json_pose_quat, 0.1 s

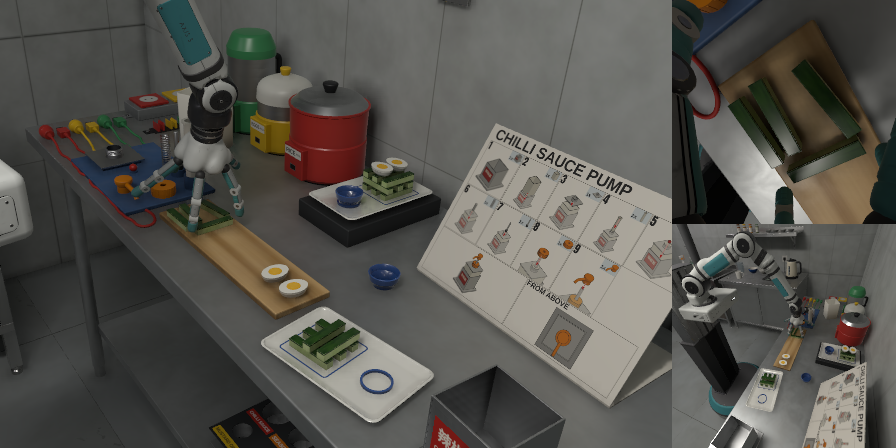R 601 223 65, 2 30 -95, -7 -95 -30, 158, tips 0 -90 147, 113 -36 129, 53 73 147, -52 73 147, -112 -36 130. Camera -75 -787 672, 64 60 -48, 70 -71 5
{"arm": {"position": [0.601, 0.223, 0.065], "rotation": [0.154, -0.987, 0.037, -0.005], "gripper": 0.158, "thumb": [0.000, -0.090, 0.147], "index": [0.113, -0.036, 0.129], "middle": [0.053, 0.073, 0.147], "ring": [-0.052, 0.073, 0.147], "little": [-0.112, -0.036, 0.130]}}

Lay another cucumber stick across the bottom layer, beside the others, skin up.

{"arm": {"position": [0.601, 0.223, 0.055], "rotation": [0.156, -0.987, 0.039, -0.006], "gripper": 0.152, "thumb": [0.000, -0.083, 0.147], "middle": [0.049, 0.067, 0.147], "ring": [-0.049, 0.067, 0.147], "little": [-0.113, -0.036, 0.129]}}
